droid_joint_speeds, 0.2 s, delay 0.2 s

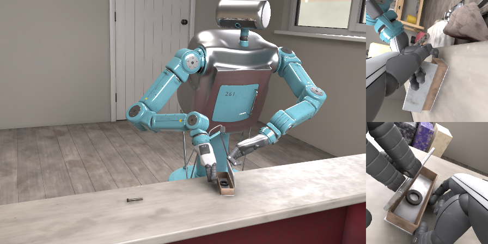R joints 26 45 -16 122 19 -70 64, 569 -292 2, 10 23 -97, 92 -39 0, 23, tips 16 21 106, 17 73 107, 6 43 74. L joints 91 -3 -84 63 95 -37 -78, 602 -203 46, 38 -36 -85, 47 87 -15, 0, tips 65 -96 80, 22 -61 92, 5 -62 96. Torso joints 20. Camera 1637 -886 557, -88 39 -27, 39 92 4

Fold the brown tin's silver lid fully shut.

[-0.12, 0.22, 0.12, 0.06, 0.16, 0.10, 0.05, 0.76, 0.000, 0.000, 0.000, 0.000, 0.000, 0.000, 0.000, 0.000, 0.000, -0.07, -0.25, -0.03, -0.24, -0.06, 0.06, -0.01, 1.00, 0.000, 0.000, 0.000, 0.000, 0.000, 0.000, 0.000, 0.000, 0.000, 0.000]
